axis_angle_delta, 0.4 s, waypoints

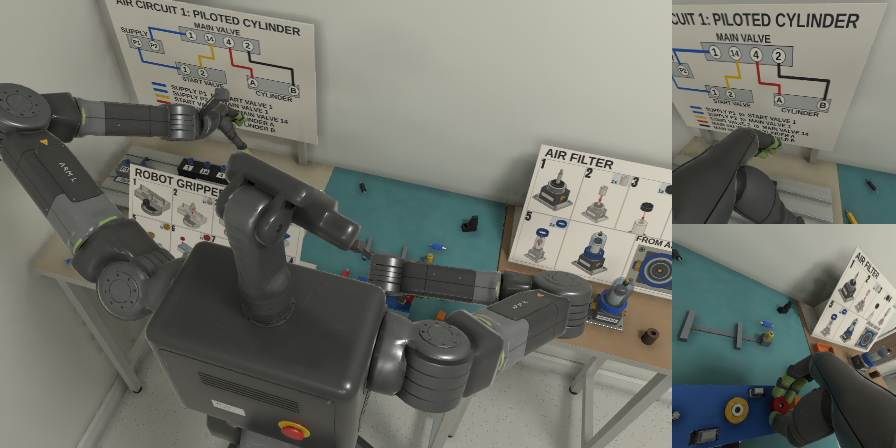R 345 -149 83, 0 1 -100, 86 -52 -1, 16, tips 15 30 124, 25 59 125, 5 62 125, -10 41 57, -21 40 52. L 532 303 270, 29 -51 -81, -86 -50 0, 96, tips 15 12 123, 21 -106 124, 4 -106 125, -13 -107 122, -28 -104 102. Base. Camera -355 -198 1159, 61 19 -77, 30 -95 0

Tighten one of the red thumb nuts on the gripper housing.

right position: 0.0 -0.1 0.0; rotation: -0.01 0.01 -1.00 21.0; gripper: 0.1; thumb: 0.3 2.8 -1.1; index: -0.4 -1.4 -0.5; middle: 0.0 -1.4 -0.7; ring: -0.1 0.1 -0.1; little: 0.0 0.1 -0.1
left position: 0.0 0.0 0.0; rotation: 0.91 -0.42 -0.02 0.2
base: 0.0 0.0 0.0
